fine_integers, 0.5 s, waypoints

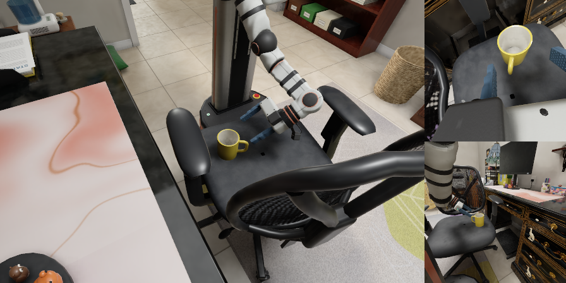R 449 -290 638, -20 -74 -65, -97 26 0, 96. Camera 803 -657 1227, -54 32 -78, 49 87 1
44924,-28992,63810,14407,-18788,6683,9599

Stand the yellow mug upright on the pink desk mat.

41655,-36572,57784,14380,-18709,6671,9600
